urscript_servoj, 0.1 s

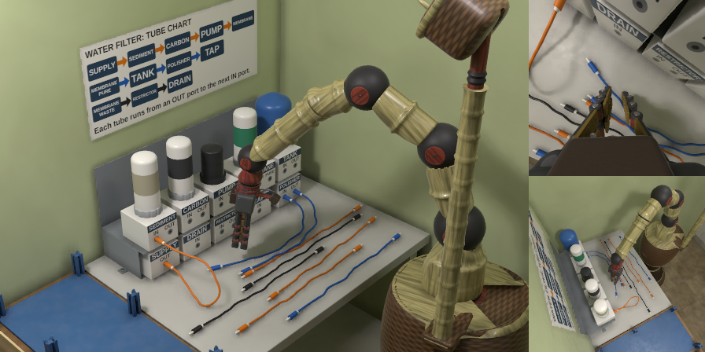R joints -10 18 30 88 3 36 -20, 642 114 76, 12 5 -99, 45 -89 1, 20. Torso joints 224. Camera -545 1661 1418, 50 -70 -50, -81 -58 0
servoj([-0.1689, 0.3170, 0.5306, 1.5317, 0.0545, 0.6278, -0.3457])
rq_move(216)
set_torso([0.224])

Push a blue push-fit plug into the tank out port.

servoj([-0.2163, 0.3798, 0.5044, 1.4457, 0.1305, 0.6755, -0.6416])
